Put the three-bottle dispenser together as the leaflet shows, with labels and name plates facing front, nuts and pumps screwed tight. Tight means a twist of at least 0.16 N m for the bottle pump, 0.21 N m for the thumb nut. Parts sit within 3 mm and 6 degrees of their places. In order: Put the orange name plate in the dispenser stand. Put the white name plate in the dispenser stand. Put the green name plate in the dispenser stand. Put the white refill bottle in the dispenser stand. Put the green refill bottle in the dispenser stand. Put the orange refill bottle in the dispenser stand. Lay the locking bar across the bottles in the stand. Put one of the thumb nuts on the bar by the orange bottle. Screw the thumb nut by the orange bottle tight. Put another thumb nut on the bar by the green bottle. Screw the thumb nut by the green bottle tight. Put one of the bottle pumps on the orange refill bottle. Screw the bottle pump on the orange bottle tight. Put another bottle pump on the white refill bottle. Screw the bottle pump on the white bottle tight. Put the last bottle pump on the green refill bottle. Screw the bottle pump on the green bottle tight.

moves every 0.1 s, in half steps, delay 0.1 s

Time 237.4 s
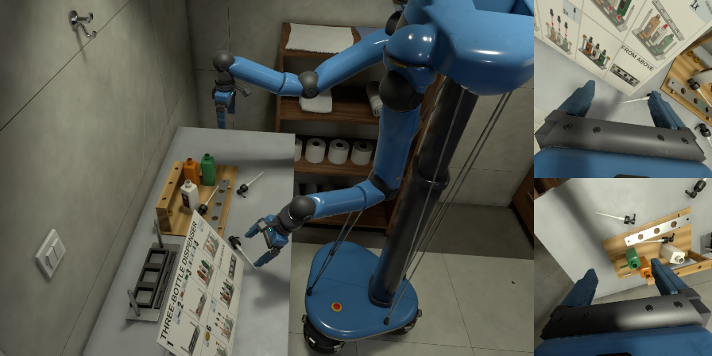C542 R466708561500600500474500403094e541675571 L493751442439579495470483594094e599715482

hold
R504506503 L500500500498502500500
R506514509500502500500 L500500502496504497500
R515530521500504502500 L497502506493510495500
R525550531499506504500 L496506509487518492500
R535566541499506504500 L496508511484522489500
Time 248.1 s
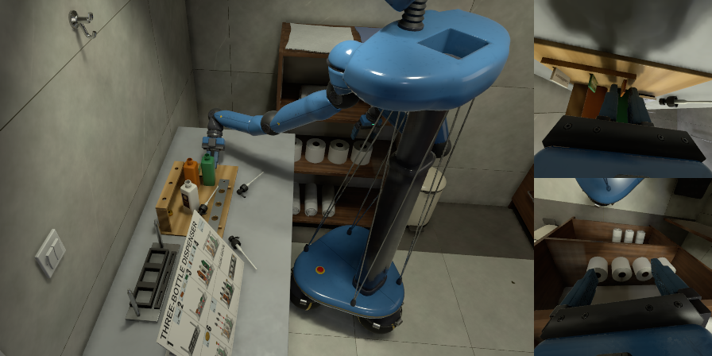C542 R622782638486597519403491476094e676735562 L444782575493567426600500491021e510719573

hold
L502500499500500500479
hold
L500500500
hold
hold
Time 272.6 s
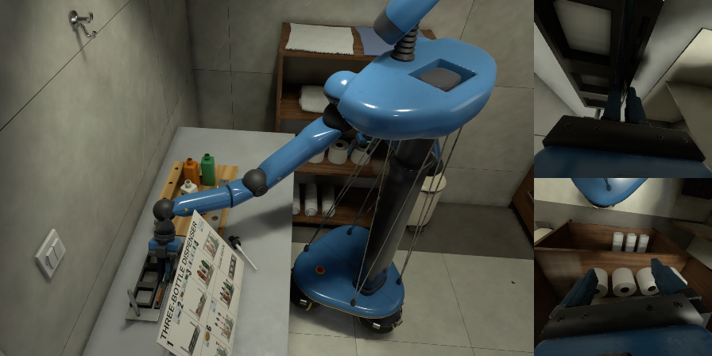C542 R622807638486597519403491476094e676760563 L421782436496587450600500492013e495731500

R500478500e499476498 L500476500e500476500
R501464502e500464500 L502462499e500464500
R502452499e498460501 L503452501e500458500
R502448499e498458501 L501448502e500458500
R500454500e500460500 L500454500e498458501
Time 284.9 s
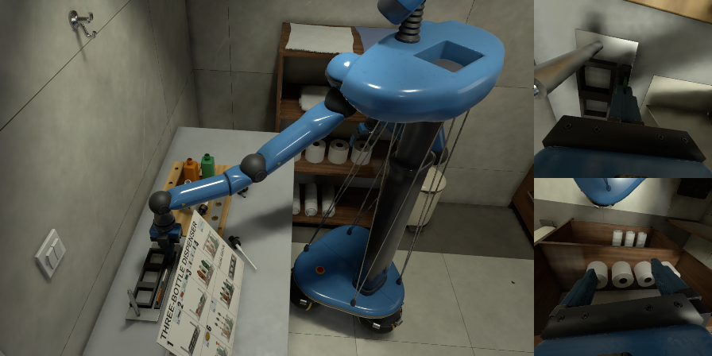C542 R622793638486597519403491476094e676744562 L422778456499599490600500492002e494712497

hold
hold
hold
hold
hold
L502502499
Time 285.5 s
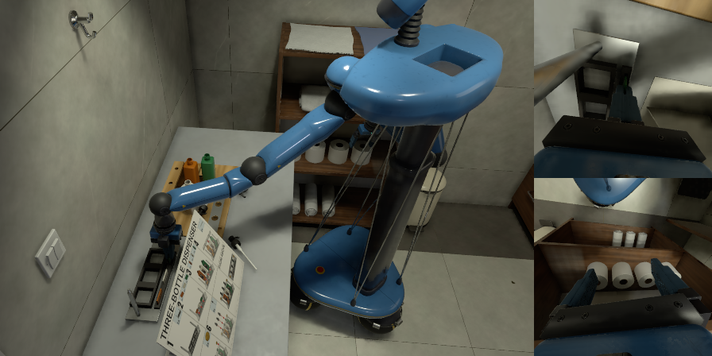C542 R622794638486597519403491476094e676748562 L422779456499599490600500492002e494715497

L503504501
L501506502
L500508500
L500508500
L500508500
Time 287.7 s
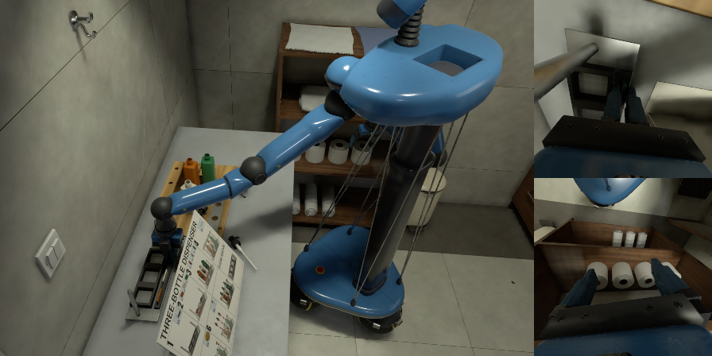C542 R622794638486597519403491476094e676748562 L422783456499599490600500492013e494715497

L499450503499506503500
L498432505499512507500
L498422510500518509500
L495418518499524512500
L492428536497528512500
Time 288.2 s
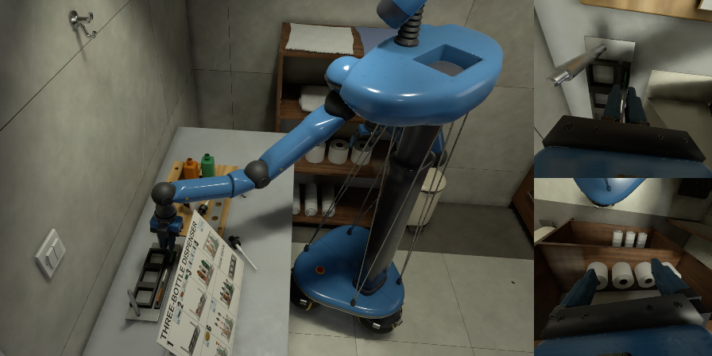C542 R622794638486597519403491476094e676748562 L422766457492599489598506482013e497720499

L491442557497530512500
L490452566497530512500
L488456567495530513500
L488458567495530513500
R500500500 L489460569493530514500
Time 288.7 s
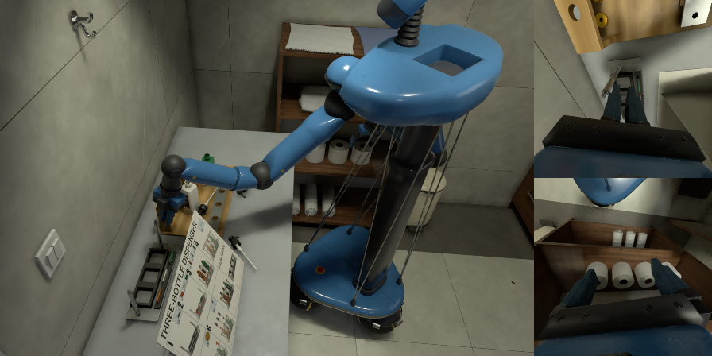C542 R622794638486597519403491476094e676748562 L419751473476597490587517454013e500728506

L490460570493528514500
L488460571493528514500
L489458573491528513500
L490458575491526513500
L491464568493520510500
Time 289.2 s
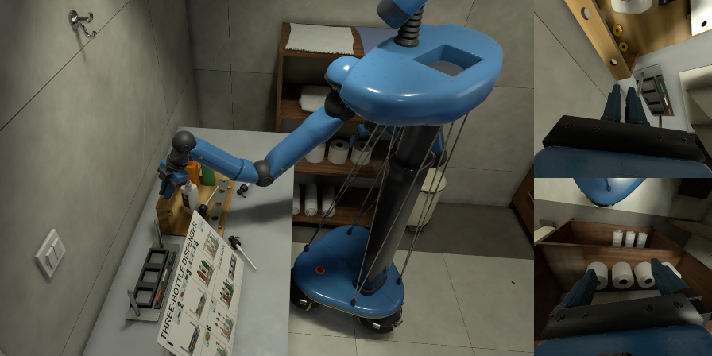C542 R622794638486597519403491476094e676748562 L416740493461591490569522431013e501733515

L492472554495514509500
L494480536496508506500
L497488523499506503500
hold
L499498503500500500500
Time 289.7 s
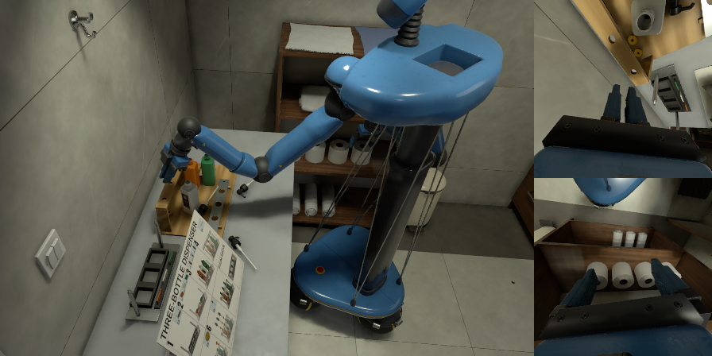C542 R622794638486597519403491476094e676748562 L414734504455589491560523424013e500734521

hold
hold
hold
B498502500
B494506500
B490510499
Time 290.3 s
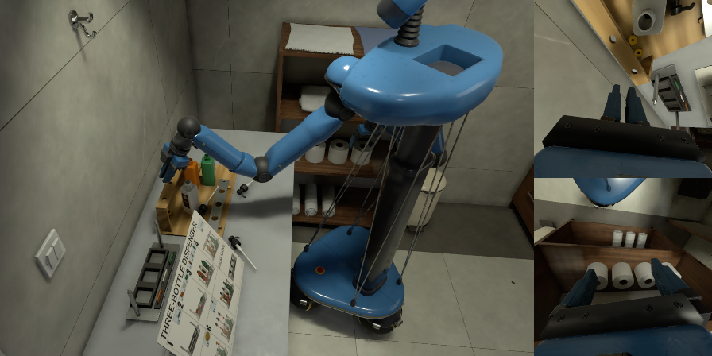C542 R622794638486597519403491476094e676748562 L414734504455589491560523424013e500734521

B486513499
B483516500
B479520500
B476523499
B474526499
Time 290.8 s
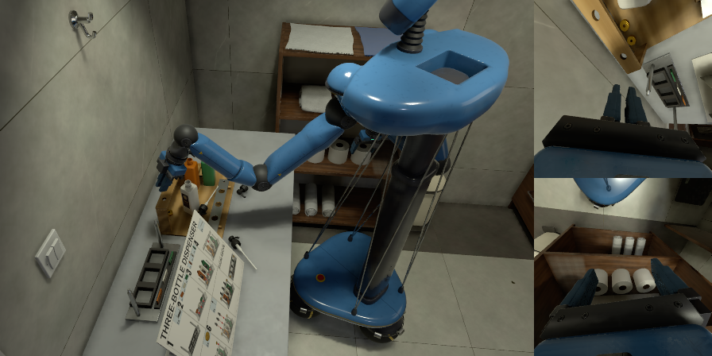C542 R621794625486597519403491477094e675748550 L413734492455589491560523423013e499734509

B472528499
B469530499
B467531499
B466532500
B465533499
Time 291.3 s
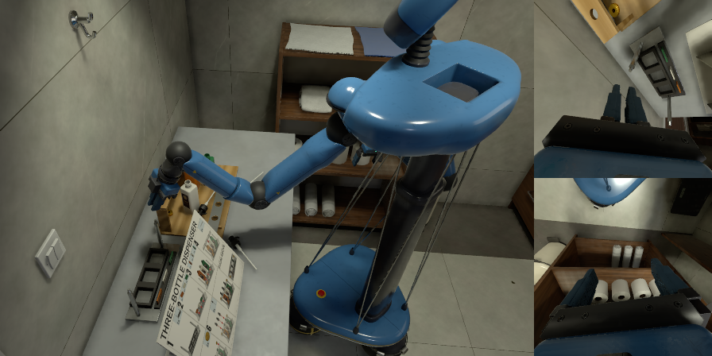C542 R620794601486597519403491477094e674748528 L412734469455589492560523423013e498734487

B466533499
B466533499
B467532499
B468531499
B469529500
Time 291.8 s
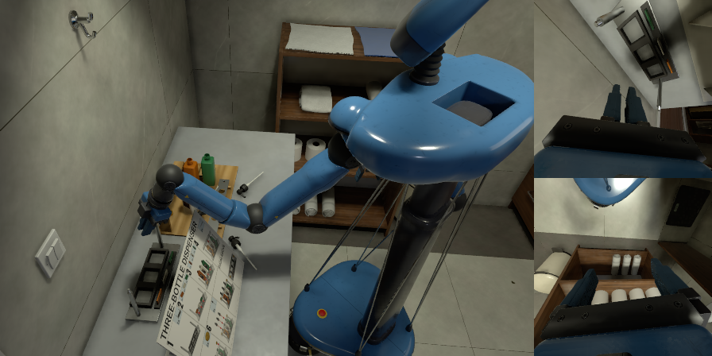C542 R619794575486597520403491477094e672748501 L410734443455589492559523423013e496734461

B471528499
R501500502 B474525499
B477522499
B480519500
B484516500
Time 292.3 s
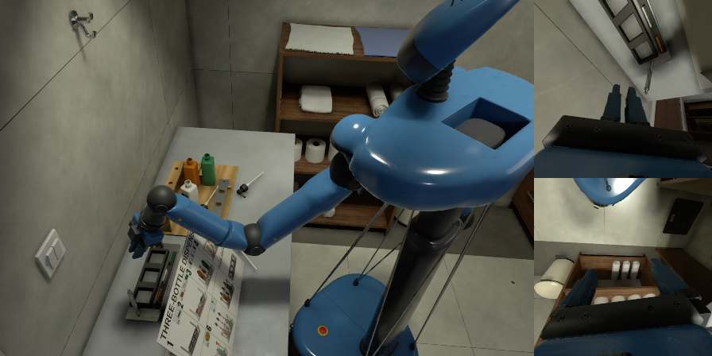C542 R618794554486597520403491478094e671748480 L408734423455589492559523423013e495734440

L501498502 B488512500
B491508499
B495505500
hold
hold
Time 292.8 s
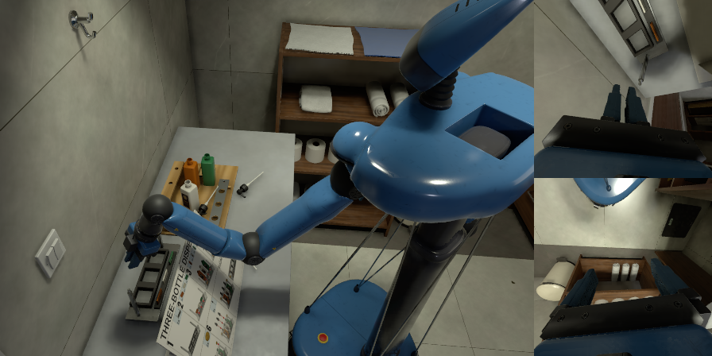C542 R617794547486597520403491477094e670748471 L408734416455589492559523423013e494734432

hold
hold
hold
hold
R500494500e500494500 L500494500e500494500
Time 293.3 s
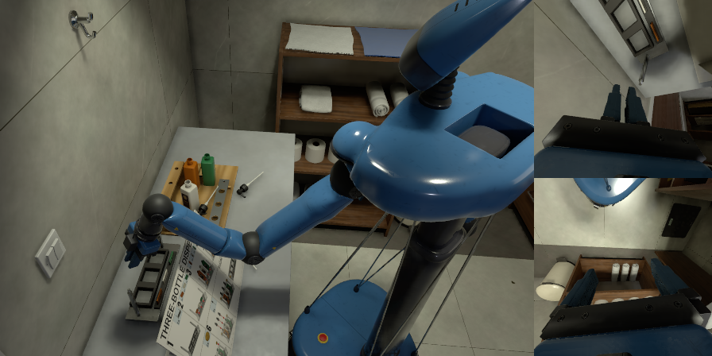C542 R617794548486597520403491477094e670748471 L408734416455589492559523423013e494734432

R500482500e500482500 L500482500e500482500
R500470500e500468500 L500468500e500470500
R500458500e500462500 L500458500e500460500
R500450500e498460501 L502450499e496454500
R500450500e498460501 L502450499e497456499
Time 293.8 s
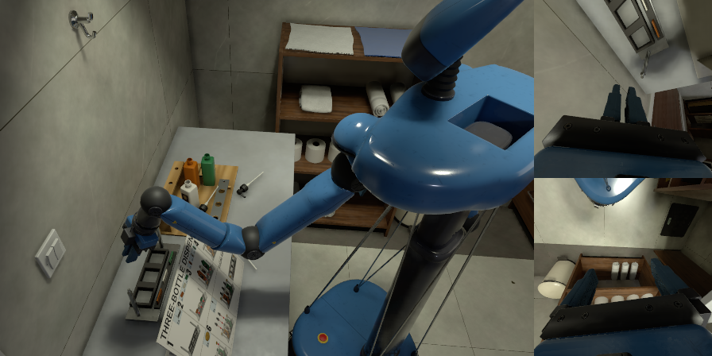C542 R617786548486597520403491477094e670742471 L408726416455589492559523423013e494728431

R500454500e500460500 L500454500e497458499
R500458500e500460500 L501458502e498458501
R500460500e500460500 L501460502e500460500
R500464500e499460498 L500464500e503462501
R500460500e500460500 L500460500e500460500
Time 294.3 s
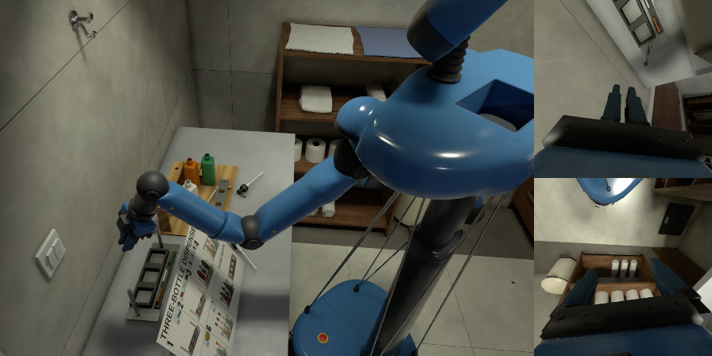C542 R617774548486597520403491477094e670731471 L408713416455589492559523423013e493716431

R500460500e500460500 L500460500e500460500
R500460500e499460498 L500460500e500460500
R500462500e499460498 L500462500e502462499
R500460500e499460498 L500462500e500462500
R502462499e500460500 L500462500e502462499
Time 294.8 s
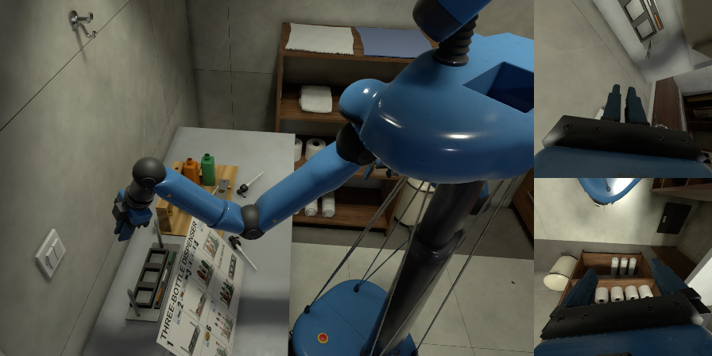C542 R617764548486597520403491477094e670719471 L408703416455589492559523423013e493705431

R500470500e501460497 L502470499e504466500
R500484500e501470497 L502484499e507478501
L500494500
hold
hold
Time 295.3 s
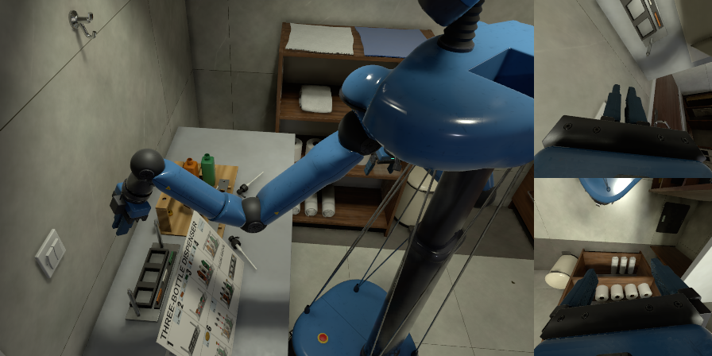C542 R617758548486597520403491477094e670711471 L408697416455589492559523423013e494698432

hold
hold
L505504511
L509510524500502500500
L514518544497510499500
L518528562496516497528
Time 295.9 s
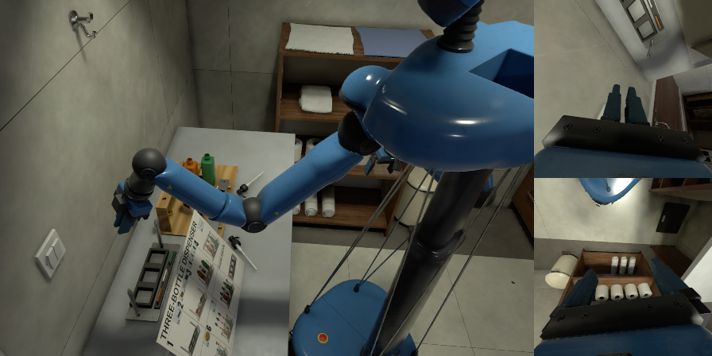C542 R617758547486597520403491477094e670711471 L409698419455589492559523422013e495699433

L523534578496522497500
L526538585496526497540
L526538585495530498540
L526538583495532498540
L525536581495532498540
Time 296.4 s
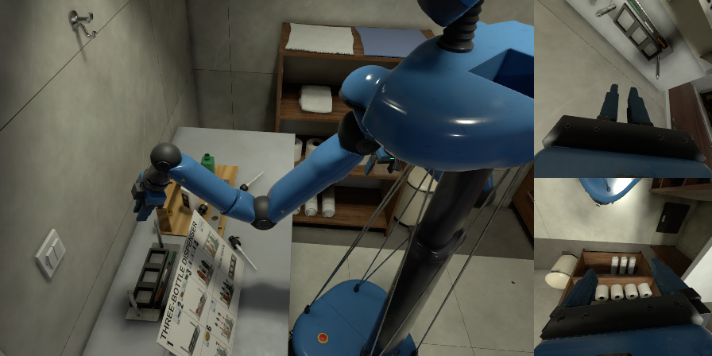C542 R617758548486597520403491477094e670711471 L415708440455589498541519410027e502706442

L524536579493532499526
L524534579494532501500
L523534578494532501500
L525534577494532501500
L525534577494532501500
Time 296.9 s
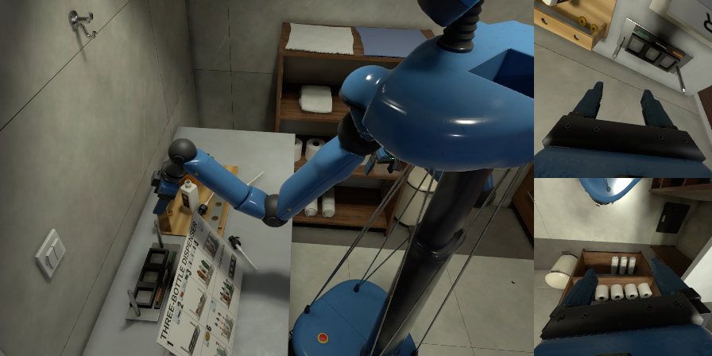C542 R617758548486597520403491477094e670711471 L421718462456590506511512401068e511712450

L525534577494532501500
L523534578494532501500
L523536578494534501500
L524538579494534501500
L524538579496532500500
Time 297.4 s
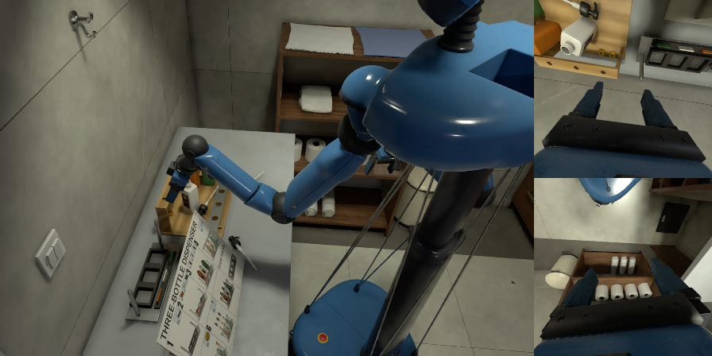C542 R617758548486597520403491477094e670711471 L428728484459590513480505402068e518715456

L525540581496530502500
L523542582496530502500
L522544580498528501500
L515542570498522501500
L509538553498516501500
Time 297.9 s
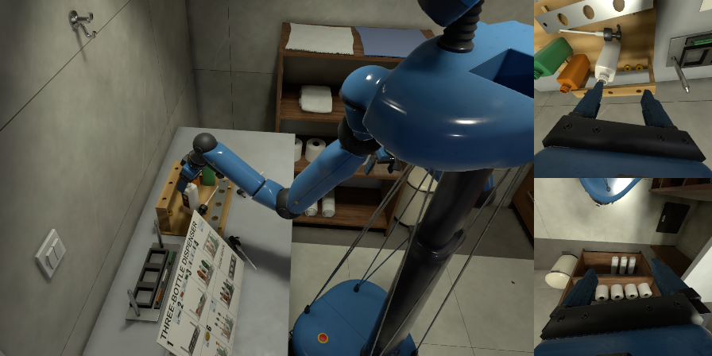C542 R617758548486597520403491477094e670711471 L433738505463591520455501411068e522716461

L502528532500510500500
L499520516
L498510505501502502500
L500502500
hold
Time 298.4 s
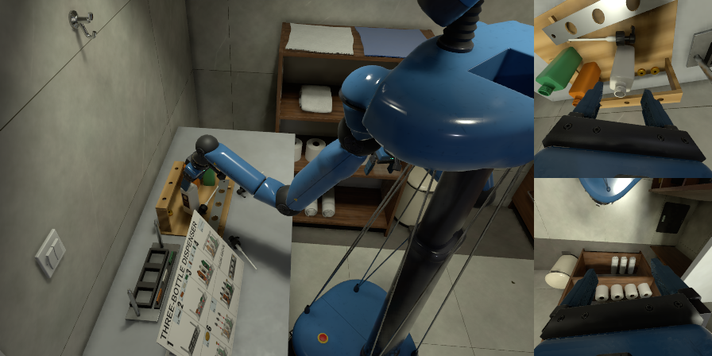C542 R617758548486597520403491477094e670711471 L435747515465591523445500416068e522716464

hold
hold
L497508504
L494518507
L486536513499500498500
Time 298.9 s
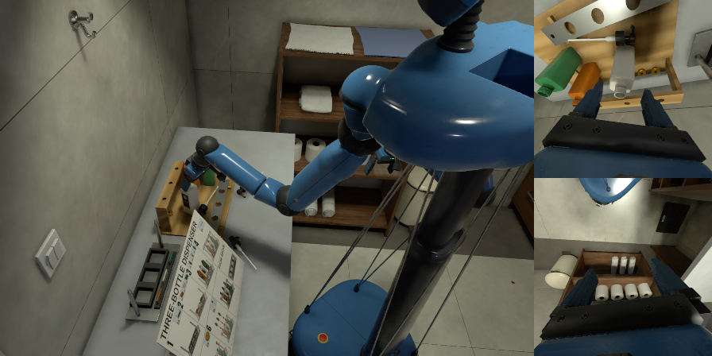C542 R617758548486597520403491477094e670711471 L434748516464591523445500416068e523716464

L482550517
L483546515
L485536511
L490524507
L495514504
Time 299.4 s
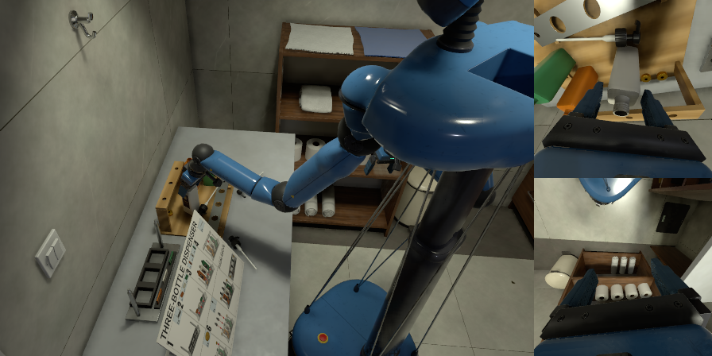C542 R617758548486597520403491477094e670711471 L430760519465591523445500416068e520714466

hold
hold
L500500500500500500470
hold
hold
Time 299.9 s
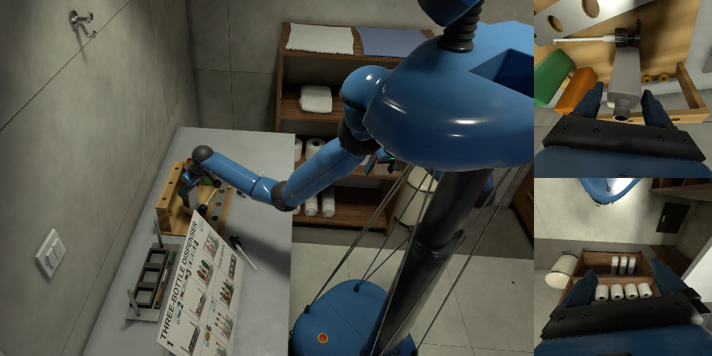C542 R617758548486597520403491477094e670711471 L430761520465591523445500417068e519713466

hold
hold
hold
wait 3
L499486498
L499468498500498500500
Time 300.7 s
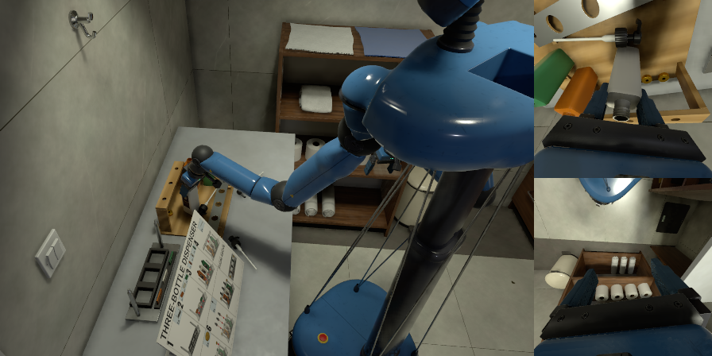C542 R617758548486597520403491477094e670711471 L430761520465591523445500417049e519713466

L500442496500488500500
L498420490500478500500
L493402479500468500500
L489394468500458500500
L484398452500450500500
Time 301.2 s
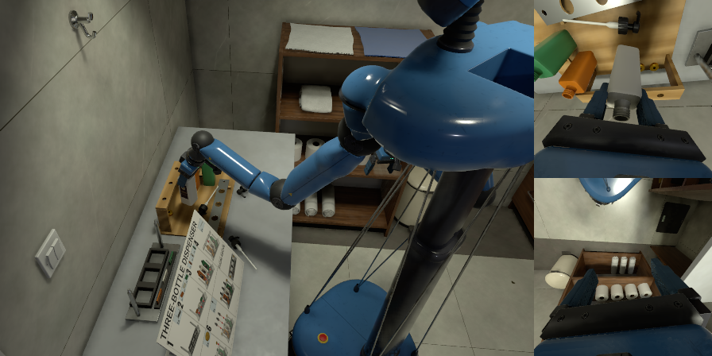C542 R617758548486597520403491477094e670711471 L429744517462591518459500409049e517712468

L479410437500448500500
L474424421500446500500
L472440412499444498500
L470456402499442498500
L470470397498442501500
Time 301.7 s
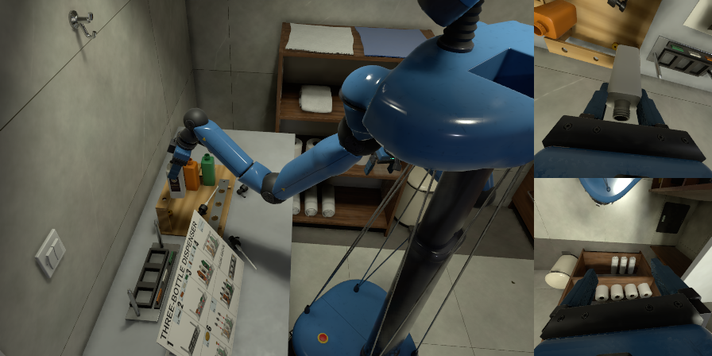C542 R617758548486597520403491477094e670711471 L424722501458591500501501400049e509707468

L471484396498442501500
L471494396500442500500
L473504395500442500500
L474512397498442501500
L475524399497444499500
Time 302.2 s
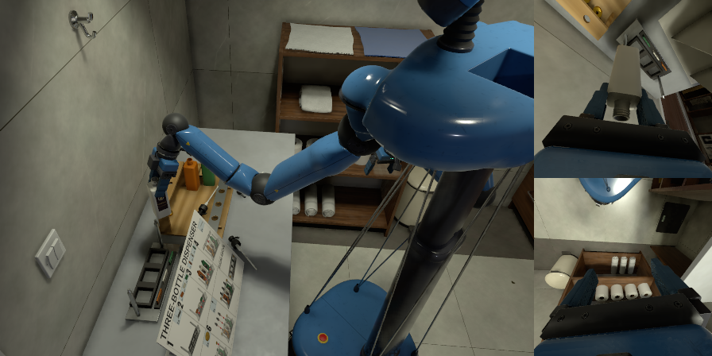C542 R617758548486597520403491477094e670711471 L415717470466591476559500419049e501703462

L475536404500444500500
L477552414500446500500
L481568423500448500500
L486586438498452501500
L493596457499456503500
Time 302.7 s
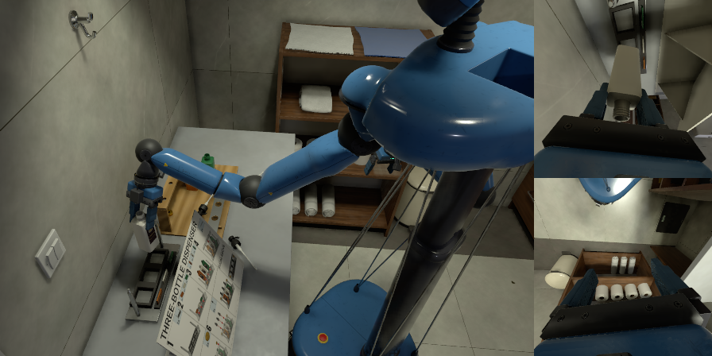C542 R617758548486597520403491477094e670711471 L409730444485591461592499461049e494698454

L498588477501464502500
L500572491501474502500
L501550497500484500500
L502530499500492500500
L500512500
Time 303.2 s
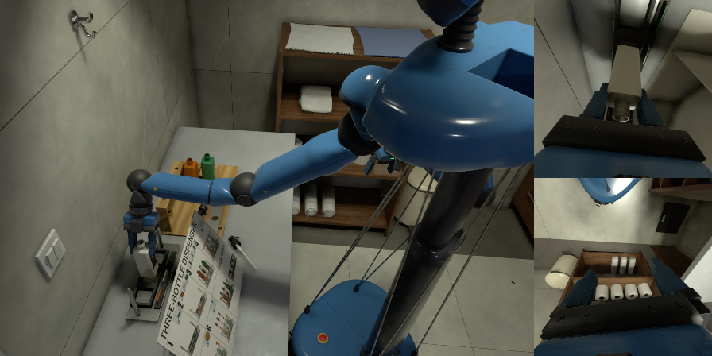C542 R617758548486597520403491477094e670711471 L408751437497590457600499491049e489693452

hold
hold
hold
hold
L500500500
L499504498
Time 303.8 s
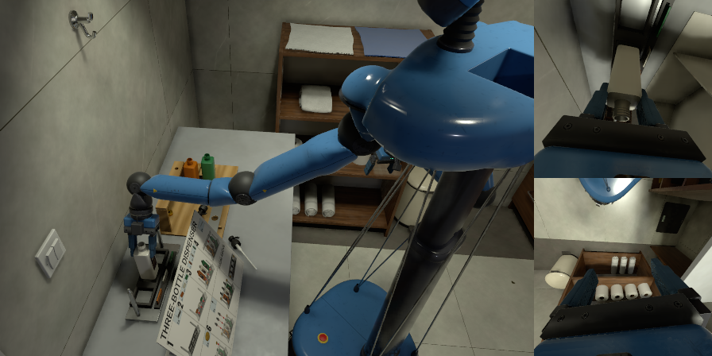C542 R617758548486597520403491477094e670711471 L408753437497591458600500492049e489692452

L497506499
L498508501
L500508500503500501500
L500508500
L500510500500500500500
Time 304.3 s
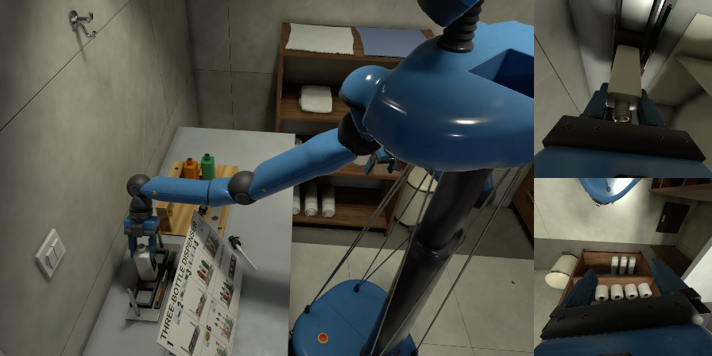C542 R617758548486597520403491477094e670711471 L408755437497591459600500492049e488691452

L500508500
L500508500
L500510500
L500510500
L500508500
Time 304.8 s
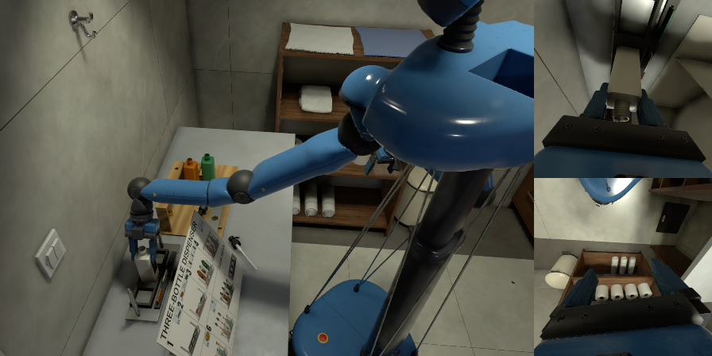C542 R617758548486597520403491477094e670711471 L408758437497591458600500492049e487691452

L502508499
L502510499
L500508500
hold
hold
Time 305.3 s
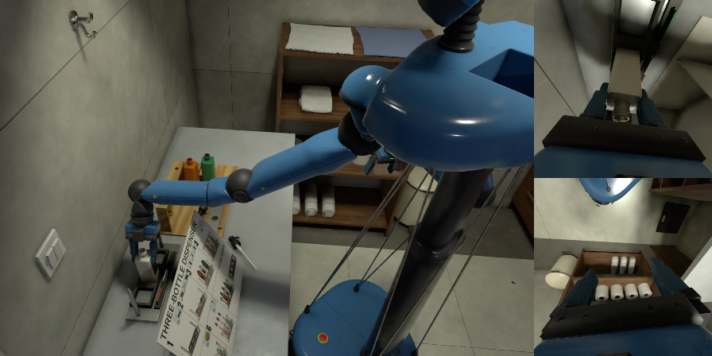C542 R617758548486597520403491477094e670711471 L408760437497591458600500492049e487690452

hold
L500502500500500500511
hold
hold
hold
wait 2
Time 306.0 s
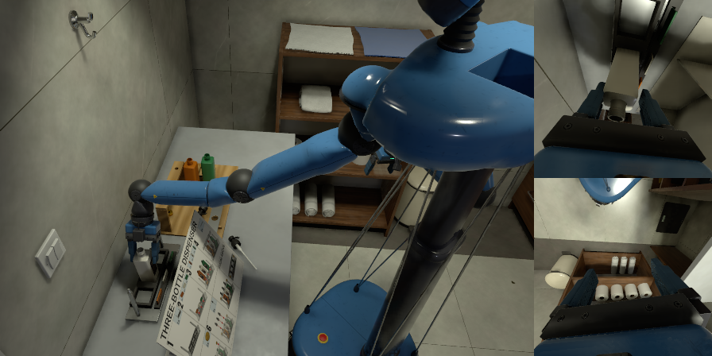C542 R617758548486597520403491477094e670711471 L408760437497591458600500492060e487690452

hold
hold
L502488504
L502474510502504499500
L504462527505518497500
L508458545509536496503
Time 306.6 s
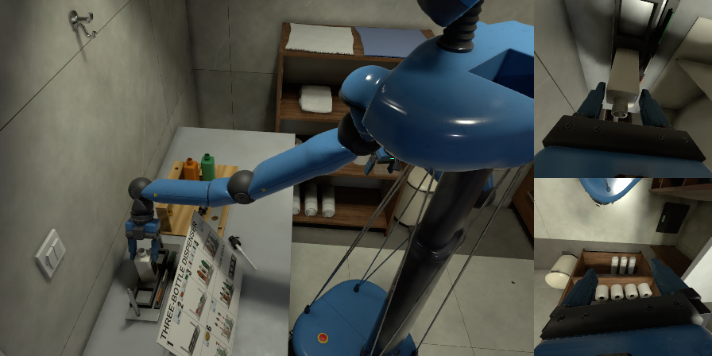C542 R617758548486597520403491477094e670711471 L408758438496591459600500491060e488692452

L513462560512552497500
L517468569514564496506
L517472569512568497500
L514476568511570499506
L513482567510570502500
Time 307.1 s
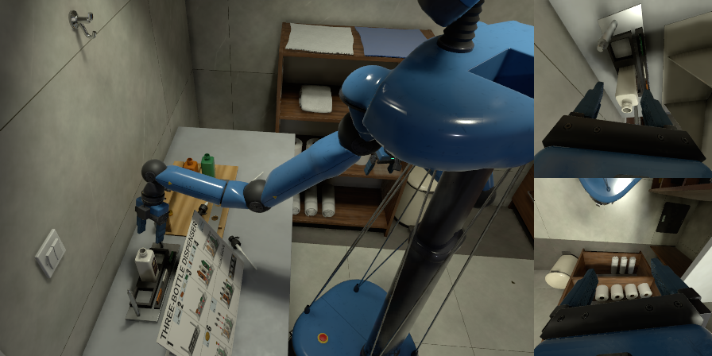C542 R617758548486597520403491477094e670711471 L411749453484595472586500449066e499703454

L513482565506570504500
L514482564503570507500
L515484561500568509500
L515486561496568511500
L515486561494570511500
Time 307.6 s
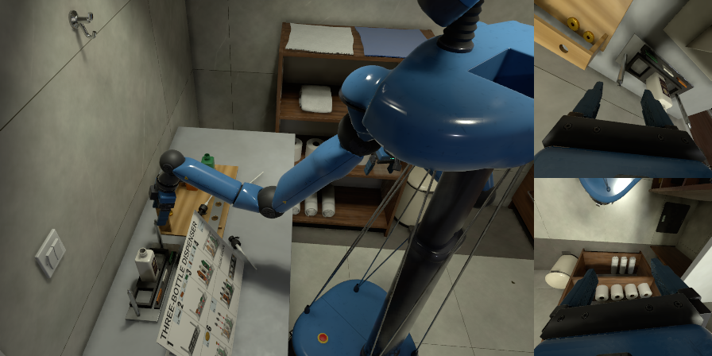C542 R617758548486597520403491477094e670711471 L415743472467594496529506405068e509710456

L515486559492568511500
L514486558488568512500
L515486557486568513500
L515486557484566514500
L515486557480566514500
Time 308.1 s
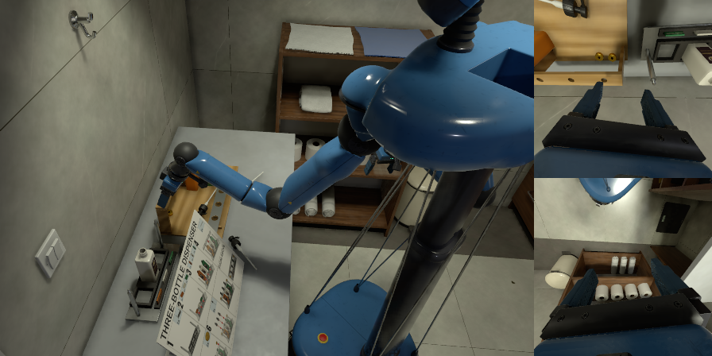C542 R617758548486597520403491477094e670711471 L419740487460591510470498405068e514713458

L517488556477566513500
L517486556476566511500
L519488555476566509500
L519488555473564508500
L519488555473564508500
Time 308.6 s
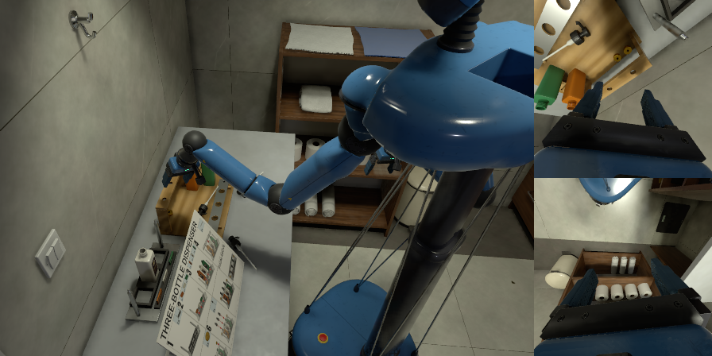C542 R617758548486597520403491477094e670711471 L424736505459589519418473450068e515712463

L518488553474564506500
L520488552472564502500
L519486555471564500500
L521488554471564500500
L522488556474566497500
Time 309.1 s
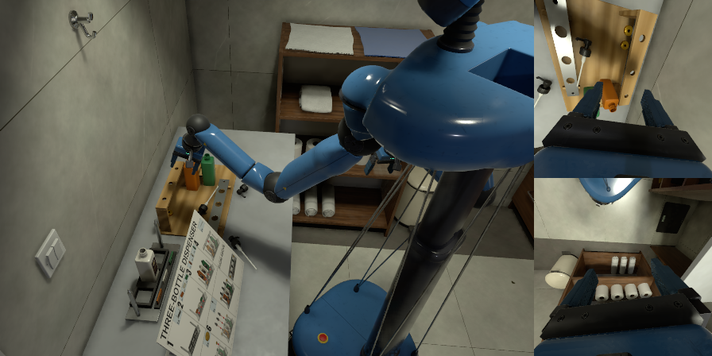C542 R617758548486597520403491477094e670711471 L429732520467593517408465515068e512707471

L524488555475566494500
L524486555475566494500
L523486558477566493500
L524486561481564491500
L525484563482564489500
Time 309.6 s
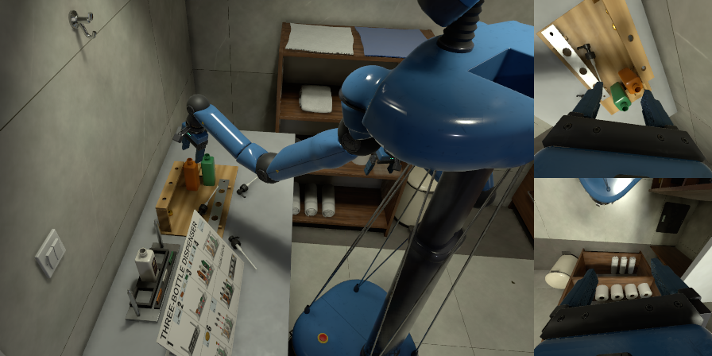C542 R617758548486597520403491477094e670711471 L435729536481598510436480574068e506697483

L526484565483566488500
L527484567485564487500
L525484559490554487500
L518484549493542490500
L513490533497526495500
